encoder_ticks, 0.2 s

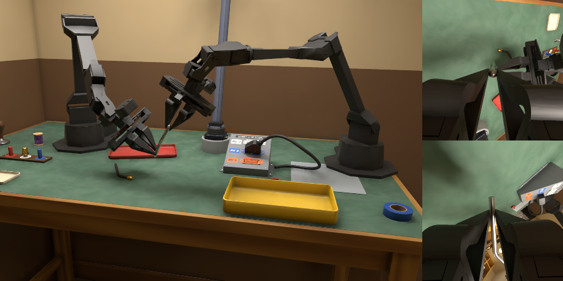R joints 39 7 129 81 38 -76, 295 -119 77, 0 78 -63, -76 41 50, 7. L joints 57 32 59 18 65 -139, 337 -57 163, -1 -49 -87, -20 -86 48, 11. Camera 1218 225 384, -94 -19 -27, -20 98 2
2494,2123,3513,2969,2477,1181,7,2694,2417,2721,2251,2787,468,11

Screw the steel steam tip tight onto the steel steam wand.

2494,2123,3513,2969,2477,1181,0,2694,2417,2721,2249,2790,198,26
